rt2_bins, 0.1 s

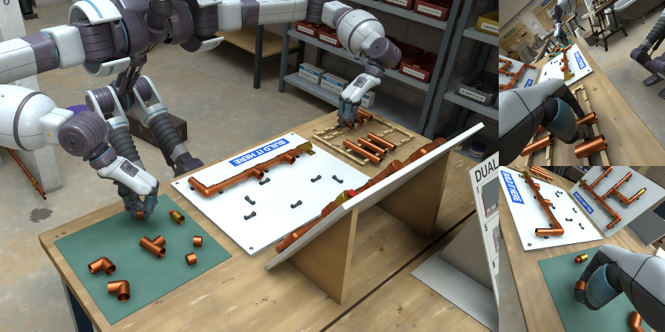R 644 -382 828, -3 -3 -100, 83 56 -4, 0, tips 22 42 153, 25 69 155, 9 55 78. L 658 417 832, 0 0 -100, -6 100 0, 7, tips 21 -40 154, 23 -80 155, 8 -54 93. Base. Camera 1481 -783 1607, -61 55 -57, 65 76 4

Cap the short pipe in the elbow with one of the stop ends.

0 128 128 127 128 128 128 255 128 128 128 128 128 128 128 128 128 128 128 128 128 128 128 255 128 127 127 128 130 127 128 128 127 128 128 128
